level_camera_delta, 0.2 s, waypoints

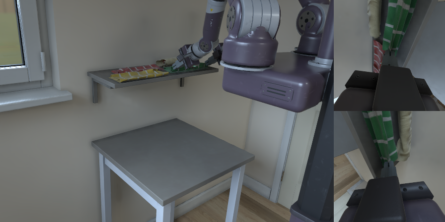R 223 258 1413, -52 58 63, -37 -82 44, 3. L 55 255 1274, -52 57 63, 36 82 -44, 2. Base. Camera 1407, 2 35 94, 100 -5 0

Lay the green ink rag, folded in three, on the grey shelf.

R504502495500500500497 L504502496500500500498 B500500500
